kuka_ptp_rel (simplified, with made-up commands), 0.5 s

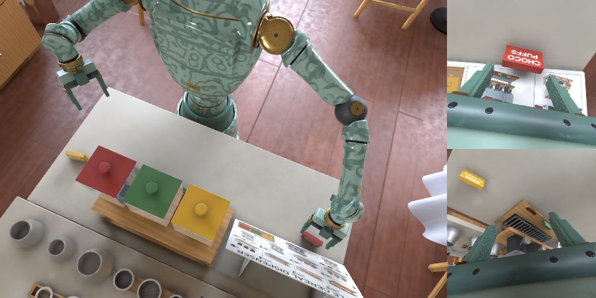R joints 28 47 -6 133 123 -134 38, 394 -252 264, 23 35 -91, -86 51 -2, 87. L joints 53 71 -69 58 115 -56 -17, 472 618 69, 32 -5 -95, 17 99 1, 87. Torso joints 330. Base. Camera 793 318 1153, -42 -10 -90, -38 92 7

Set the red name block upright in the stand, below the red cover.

L: PTP_REL {A1 -3.48, A2 -4.22, A3 1.21, A4 -6.11, A5 1.58, A6 4.25, A7 -5.44}
